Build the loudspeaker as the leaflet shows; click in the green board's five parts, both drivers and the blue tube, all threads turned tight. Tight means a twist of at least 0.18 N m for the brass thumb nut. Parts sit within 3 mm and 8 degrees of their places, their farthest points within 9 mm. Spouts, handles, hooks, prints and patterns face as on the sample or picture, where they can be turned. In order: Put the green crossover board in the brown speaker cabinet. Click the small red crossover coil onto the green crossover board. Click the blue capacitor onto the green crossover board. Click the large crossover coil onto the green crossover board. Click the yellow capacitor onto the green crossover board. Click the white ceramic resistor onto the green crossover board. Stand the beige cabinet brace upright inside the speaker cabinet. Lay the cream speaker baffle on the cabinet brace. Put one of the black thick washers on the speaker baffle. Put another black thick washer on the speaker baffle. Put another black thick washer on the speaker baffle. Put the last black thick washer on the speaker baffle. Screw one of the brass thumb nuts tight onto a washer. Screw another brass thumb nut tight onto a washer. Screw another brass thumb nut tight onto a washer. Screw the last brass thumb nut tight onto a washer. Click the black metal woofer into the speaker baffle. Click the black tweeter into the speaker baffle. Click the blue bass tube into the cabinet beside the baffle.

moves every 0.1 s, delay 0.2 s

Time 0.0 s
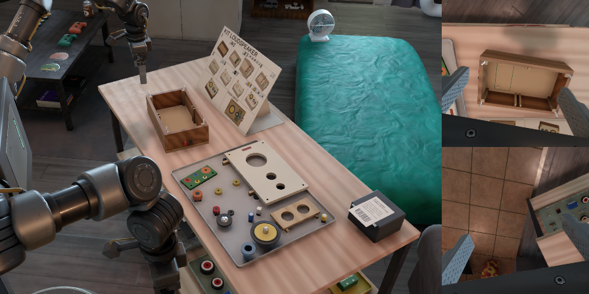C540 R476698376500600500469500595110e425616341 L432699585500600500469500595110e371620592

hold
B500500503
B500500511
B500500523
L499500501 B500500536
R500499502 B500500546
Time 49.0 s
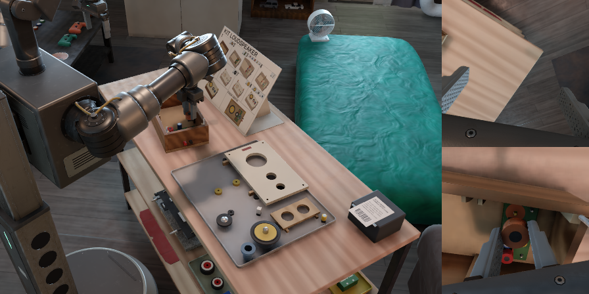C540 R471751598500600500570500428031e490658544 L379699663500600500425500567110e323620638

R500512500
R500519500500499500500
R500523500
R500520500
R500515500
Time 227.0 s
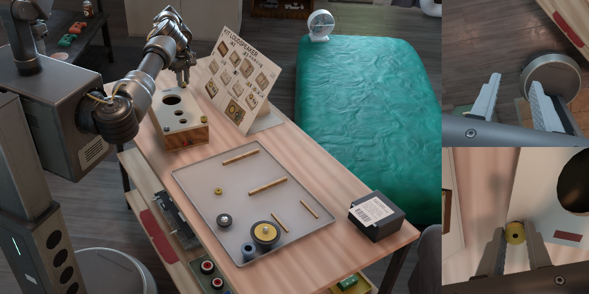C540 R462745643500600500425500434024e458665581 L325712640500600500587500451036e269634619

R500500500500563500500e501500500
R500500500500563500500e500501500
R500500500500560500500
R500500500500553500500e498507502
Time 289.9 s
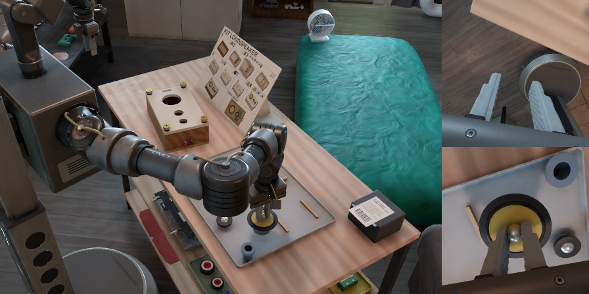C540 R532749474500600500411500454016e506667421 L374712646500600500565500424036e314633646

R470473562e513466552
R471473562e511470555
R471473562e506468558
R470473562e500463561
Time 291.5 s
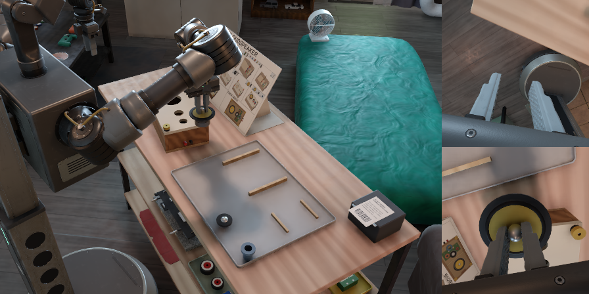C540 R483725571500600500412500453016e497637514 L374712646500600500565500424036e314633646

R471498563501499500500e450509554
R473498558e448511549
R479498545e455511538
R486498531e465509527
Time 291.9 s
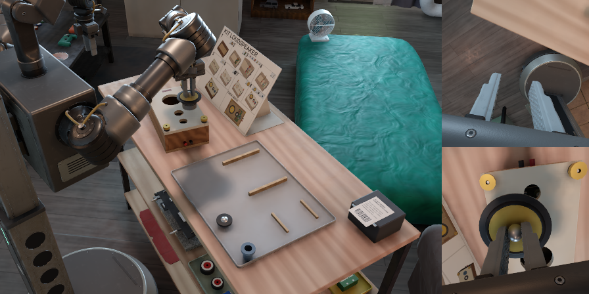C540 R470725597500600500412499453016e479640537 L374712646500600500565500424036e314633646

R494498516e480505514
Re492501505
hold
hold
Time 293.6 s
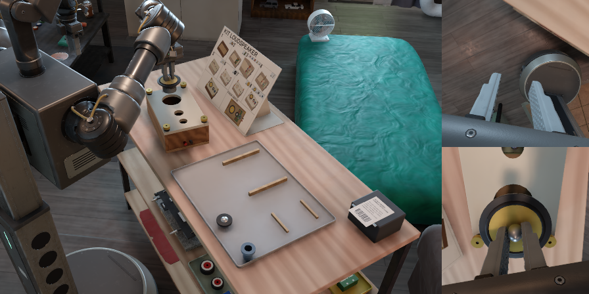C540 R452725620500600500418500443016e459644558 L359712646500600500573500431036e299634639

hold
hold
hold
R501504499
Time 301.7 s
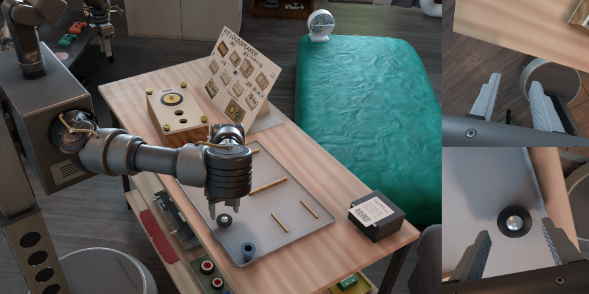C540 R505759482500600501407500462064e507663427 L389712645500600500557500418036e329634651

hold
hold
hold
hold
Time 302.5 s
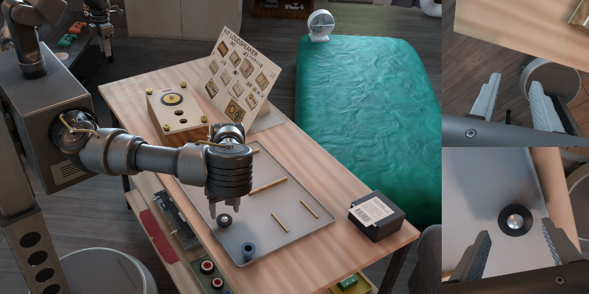C540 R505759482500600501408500462064e507663428 L389712645500600500557500418036e329634651

R500507499
Re500505499
hold
hold
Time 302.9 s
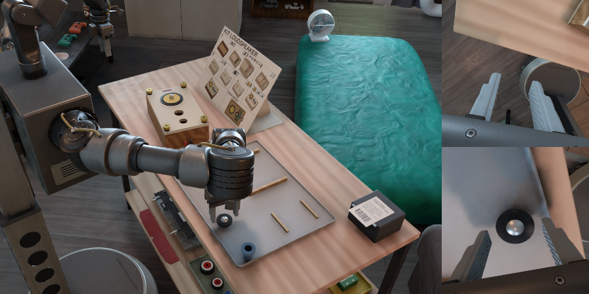C540 R505763482500600500408500462064e507665428 L389712645500600500557500418036e329634651

hold
R500505500
R500510500499500500460
R500510500499500500460
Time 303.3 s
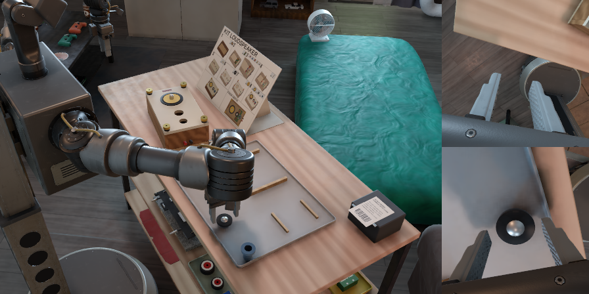C540 R505763482500600501408500462064e507666428 L389712645500600500557500418036e329634651

R500505500500500500460
R500501500501500500460
R500500500500500500490
R500493500500500500490
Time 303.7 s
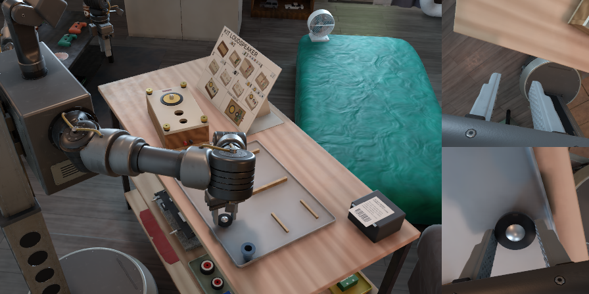C540 R505766482500600500408500462048e508668429 L389712645500600500557500418036e329634651

R500486500500500500490
R500482500
R499483500
R499489500
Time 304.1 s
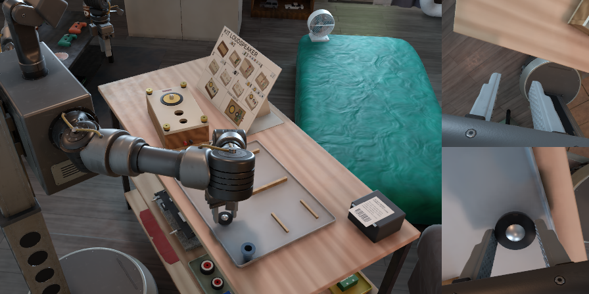C540 R505763482500600500408500462048e508667429 L389712645500600500557500418036e329634651

R500495500
hold
hold
hold
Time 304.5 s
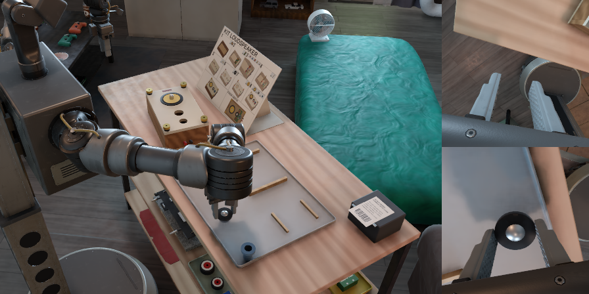C540 R505759482500600500408500462048e507664428 L389712645500600500557500418036e329634651

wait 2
R497496509
R492491521
R487484537500499500500
R483479549e512479551
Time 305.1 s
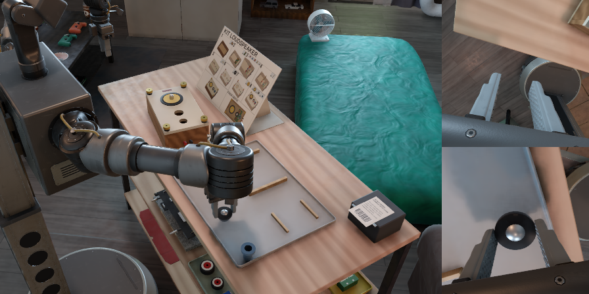C540 R504758484500600500408500462048e507664428 L389712645500600500557500418036e329634651

R480476557500499500500e510474561
R478475559500499500500
R478475559
R479475559500499500500
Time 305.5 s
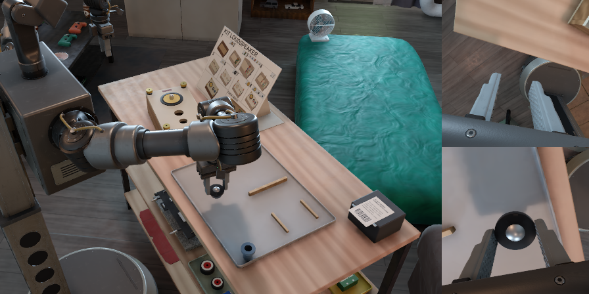C540 R497751503500600500408500461048e511657447 L389712645500600500557500418036e329634651

R479477560
R478480561501499500500e489482560
R477484563501499500500e485486562
R477488563e482490561
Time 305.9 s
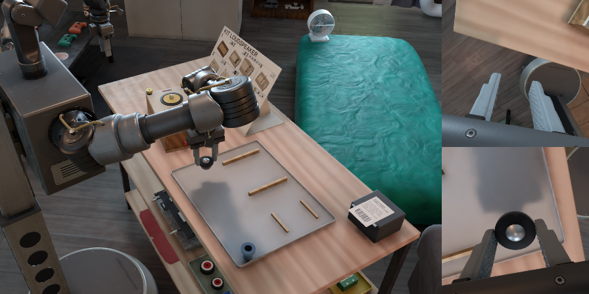C540 R488741526500600499408500460048e510649472 L389712645500600500557500418036e329634651

R477493564500499500500e480496561
R477497564e477500560
R477499565501499500500e473503559
R477500564501499500500e470505556
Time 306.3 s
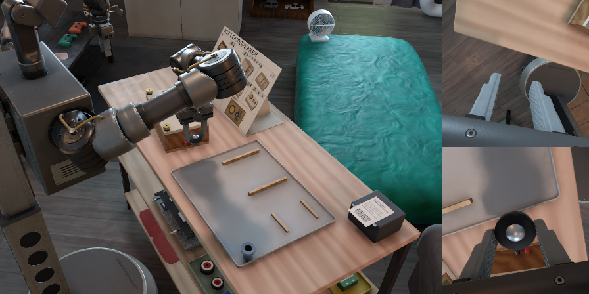C540 R479737551500600499409500459048e503645496 L389712645500600500557500418036e329634651

R477500563e465505555
R478500563501499500500e461505553
R479500560501499500500
R481499556
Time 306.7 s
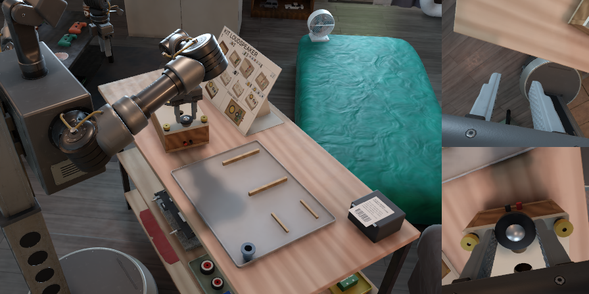C540 R470737573500600499409500458048e490646519 L389712645500600500557500418036e329634651

R485499544501499499500
R490500530
R496500514
R500500504500500500500
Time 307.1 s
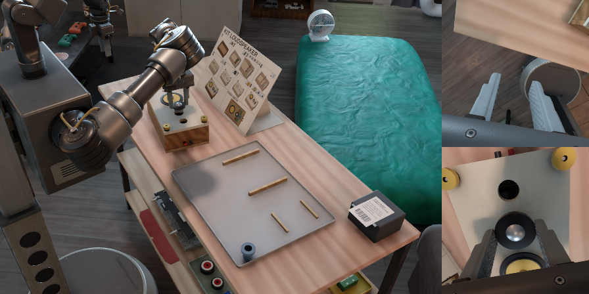C540 R461737596500600500410500457048e474649536 L389712645500600500557500418036e329634651

R501499500
hold
hold
R500507500
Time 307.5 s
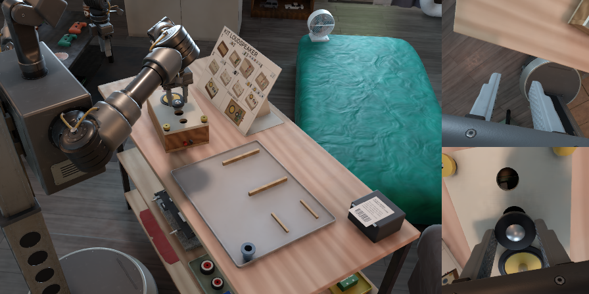C540 R461737598500600500410500456048e470650539 L389712645500600500557500418036e329634651

R501515499
R502518499
R502514500
R501514500
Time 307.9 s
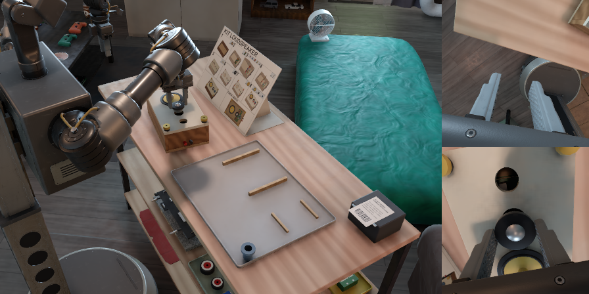C540 R461740598500600500410500456048e470652539 L389712645500600500557500418036e329634651

R499514500
R500511500
R500504500
R500501500
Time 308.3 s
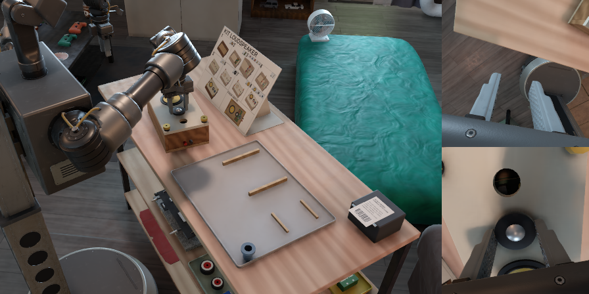C540 R461746598500600500410500456048e471656540 L389712645500600500557500418036e329634651

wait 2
R500506500
R500511500
R500516500
R500520500
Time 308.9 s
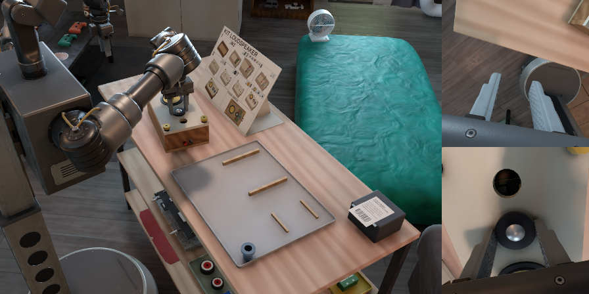C540 R461747598500600500410500456048e471657540 L389712645500600500557500418036e329634651

R500521500
R500520500
R500515500
R500508500
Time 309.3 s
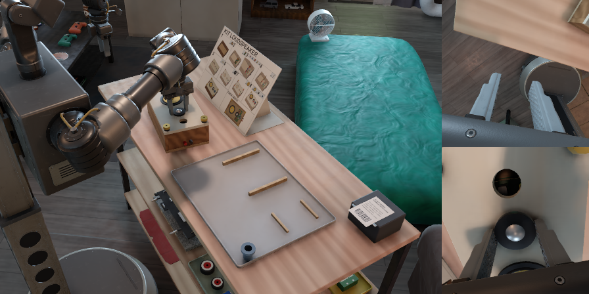C540 R461747598501600501410501457048e471657540 L388711644500600500557500418036e329634651

R500502500
R500497500e499494499
hold
R500496500
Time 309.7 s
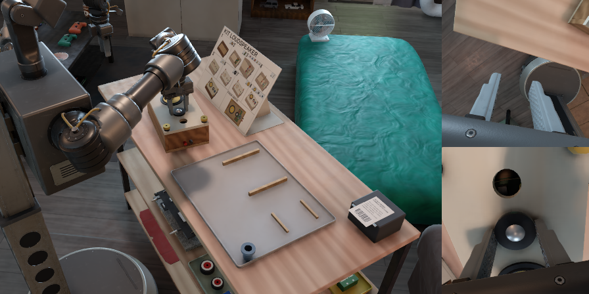C540 R461747598501600500410501456048e471657540 L389712645500600500557500418036e329634651

hold
hold
R500496500500500501514
hold
hold
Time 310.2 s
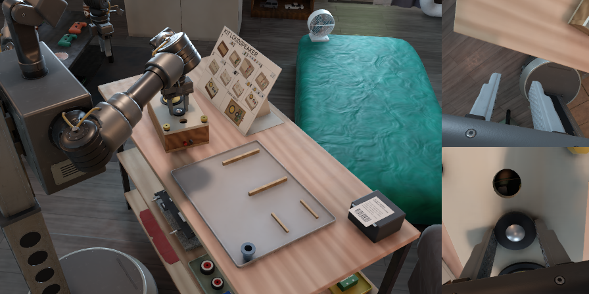C540 R461747598501600500410501456048e471656540 L389712645500600500557500418036e329634651

hold
hold
hold
R501497497
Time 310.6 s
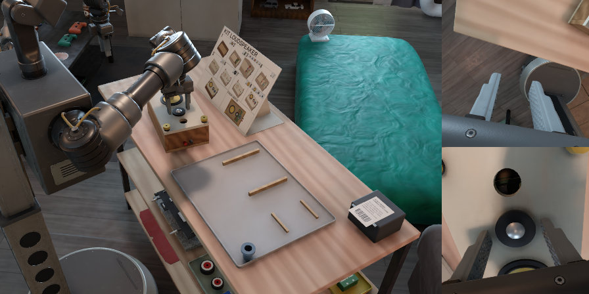C540 R461746598501600500410501456062e471655540 L389712645500600500557500418036e329634651

R503488492
R508486478
R516494458
R523503442500500500494
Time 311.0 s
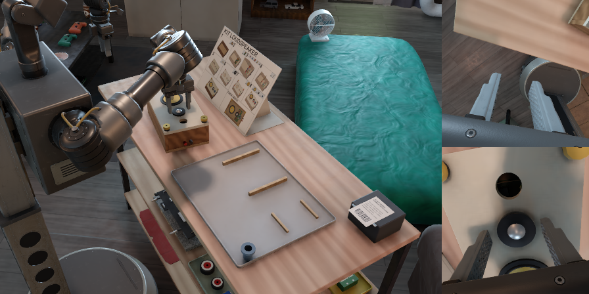C540 R462743596500600500410500456062e472654539 L389712645500600500557500418036e329634651

R526506434e547495448
R526506433e542495446
R526505433e538496443
R525506433e535500441
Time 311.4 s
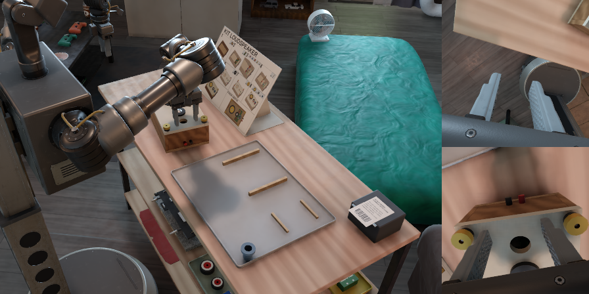C540 R470744578501600501410501457062e488651523 L389712645500600500557500418036e329634651

R526506433e530500440
R526507432e525501439
R526506433e521502436
R526506433e517504433
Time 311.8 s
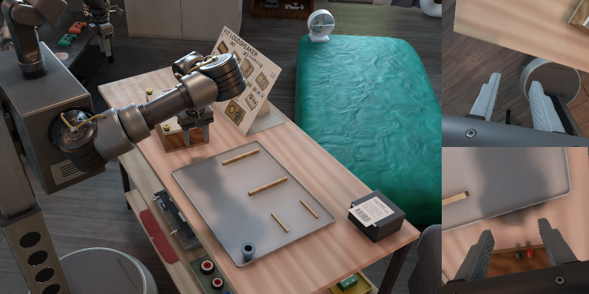C540 R480746552501600501410501456056e503650501 L389712645500600500557500418036e329634651

R526505433e512504431
R526506433e507506431
R525506434e503509428
R526506434e497510428
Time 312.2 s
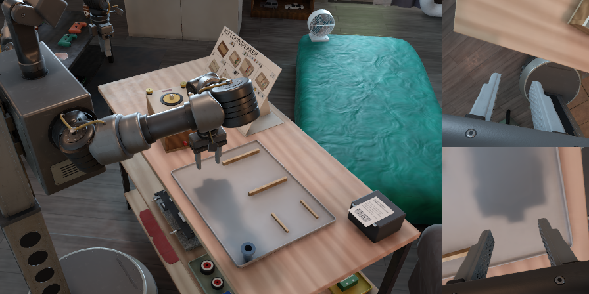C540 R491748526501600501410501456056e510652474 L389712645500600500557500418036e329634651

R526506433e491510428
R526506432
R526506433
R526506433
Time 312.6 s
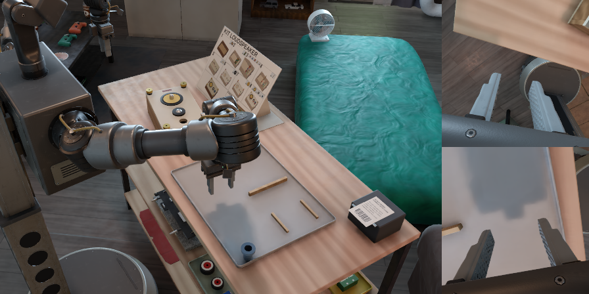C540 R503751497500600501410500456056e511655446 L389712645500600500557500418036e329634651

R526506433499500500500
R525507435e472518446
R525509437e472517453
R520511448
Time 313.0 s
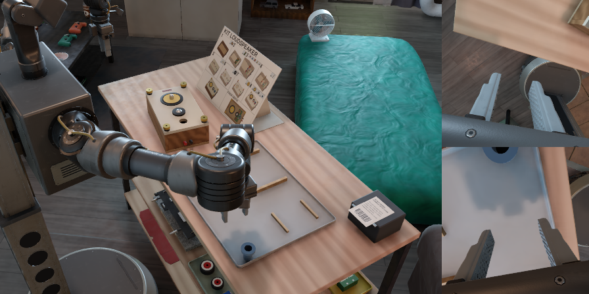C540 R514753471500600501410500456056e502662418 L389712645500600500557500418036e329634651

R514513463
R509511480
R505506492
R502501499
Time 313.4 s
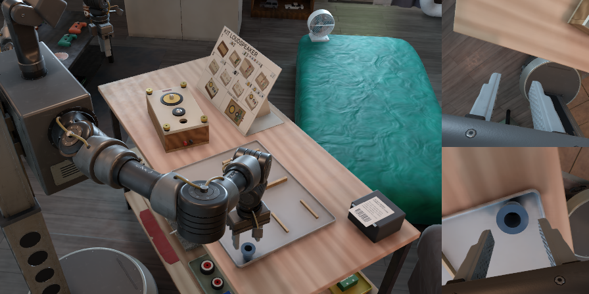C540 R521757454500600501410500456056e494669404 L389712645500600500557500418036e329634651

hold
hold
R500506501
R501512501500500500460
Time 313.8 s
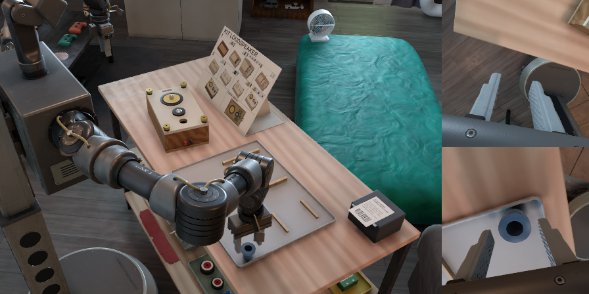C540 R522759452500600500410500456056e493670403 L389712645500600500557500418036e329634651

R501510500500500500460e502506502
R500504500500500500460
hold
R500500500500500500460
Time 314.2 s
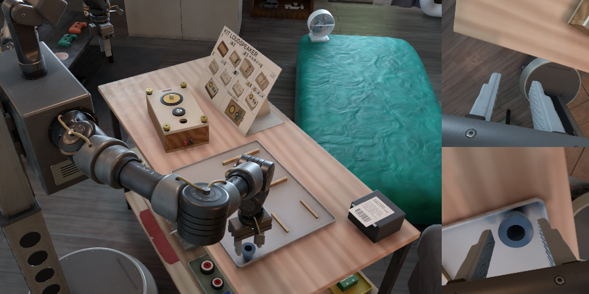C540 R522762452500600500410500456048e494671404 L389712645500600500557500418036e329634651

R500500500500500500490
R500499500500500500490
R500493500500500500490
R500485500
R500482500
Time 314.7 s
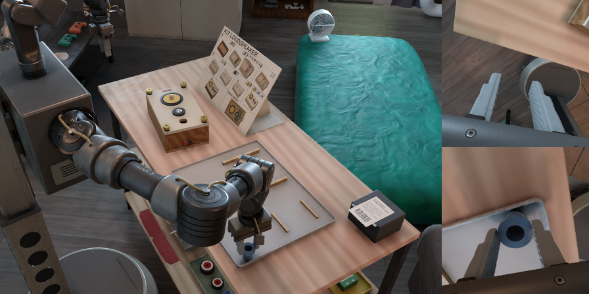C540 R522762452500600500410500456041e494672403 L389712645500600500557500418036e329634651

R500483500
R500490500
R500496500
hold
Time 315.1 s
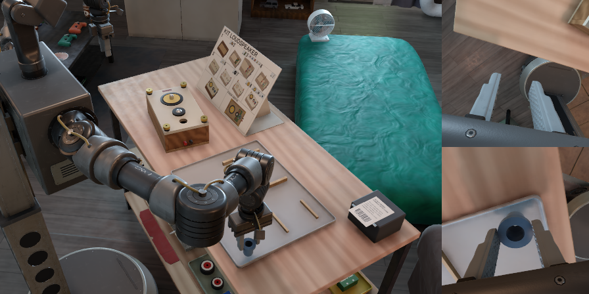C540 R522756452500600500410500456041e493671402 L389712645500600500557500418036e329634651

hold
R496496510
R491491523
R484485540500499500500
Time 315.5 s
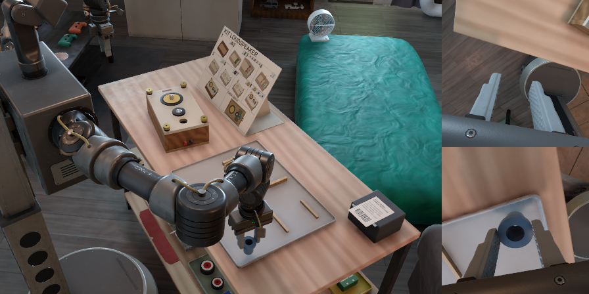C540 R522755452500600500410500456041e493670402 L389712645500600500557500418036e329634651

R479481552
R476478560e525474544
R476478562e524470548
R475477563501499501500
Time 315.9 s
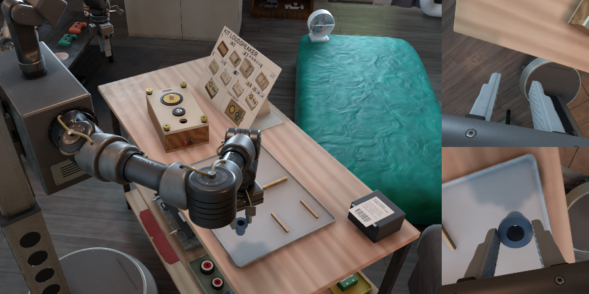C540 R515749468500600500410500455041e498666411 L389712645500600500557500418036e329634651

R475477563
R475477563500499500500e514465564
R475479563500499500500e508463567
R475482564e504469568
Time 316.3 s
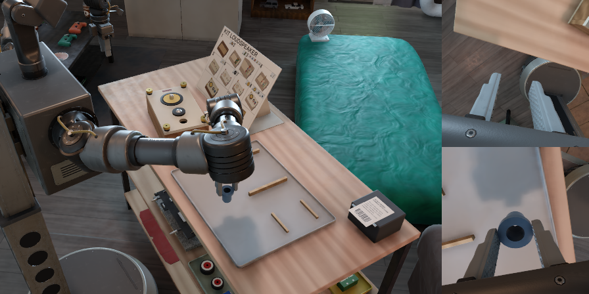C540 R507741489500600500411500455041e506655431 L389712645500600500557500418036e329634651

R474486566501499501500e501480568
R474490566e498486570
R474495566501499500500e495491570
R474498566500499500500e491495570
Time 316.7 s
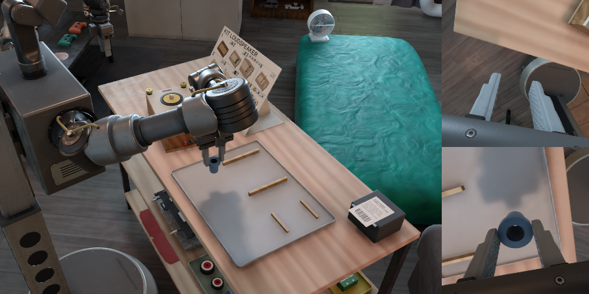C540 R495734517500600500411500454041e508643458 L389712645500600500557500418036e329634651

R473499566500499500500e487498568
R473499566501499500500e482500566
R474499566501499500500e478501564
R474500566e474504563
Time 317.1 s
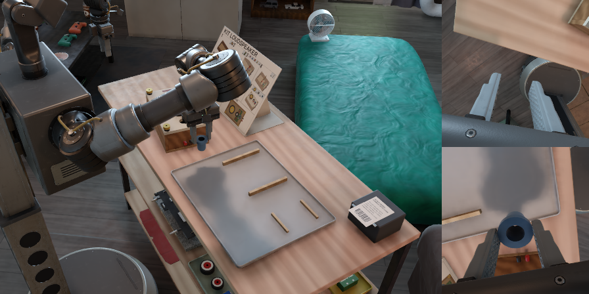C540 R484733542500600499412500453041e504640486 L389712645500600500557500418036e329634651

R474500565500499500500e470505560
R475500563e466504556
R477500559501499500500
R482500547
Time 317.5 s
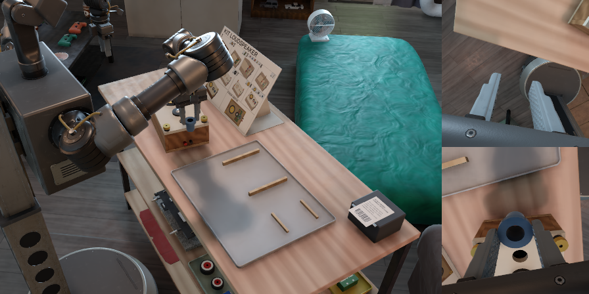C540 R473733568500600499413499451041e494641511 L389712645500600500557500418036e329634651

R488500532501499500500
R494499515
hold
R500500500
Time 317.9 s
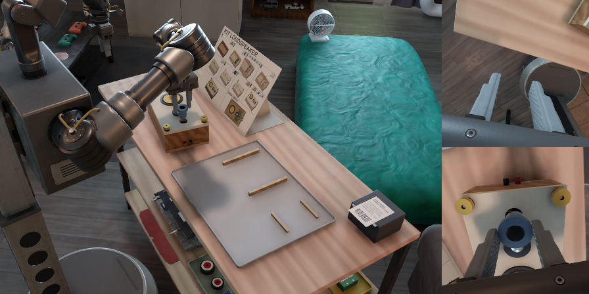C540 R466733585500600500413499450041e481643527 L389712645500600500557500418036e329634651

hold
hold
R501506500
R502513500
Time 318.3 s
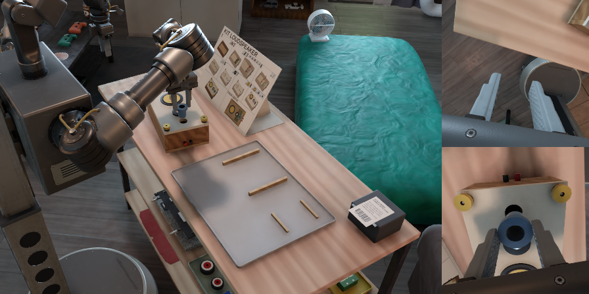C540 R466733585500600500413500450041e480644528 L389712645500600500557500418036e329634651

R502515499
R501513499
R500511500
R500511500
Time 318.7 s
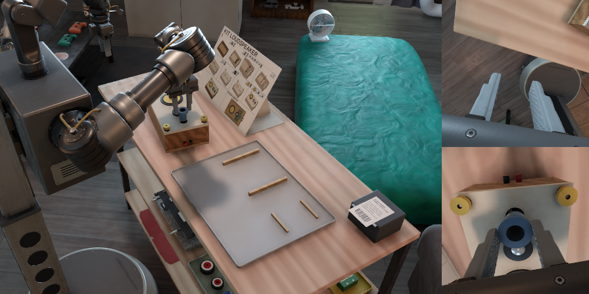C540 R466737585500600500413500450041e481646528 L389712645500600500557500418036e329634651

R500512500
R500512500
R500509500
hold
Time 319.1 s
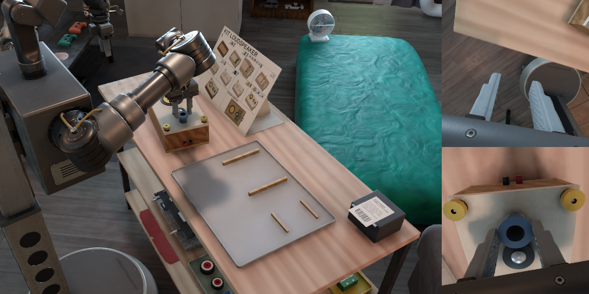C540 R466741585500600500413500450041e482649529 L389712645500600500557500418036e329634651

R500500499500500499500
hold
hold
R500507500
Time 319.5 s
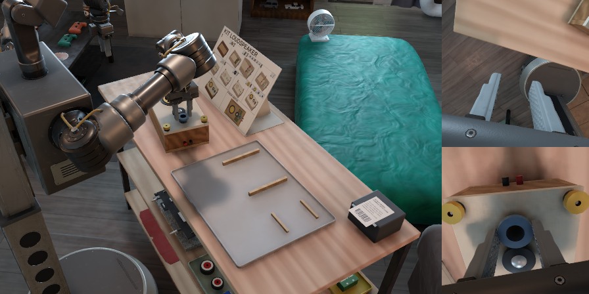C540 R466744585500600500413500450041e482651530 L389712645500600500557500418036e329634651

R500514500
R500517500
R501515500
R500515500
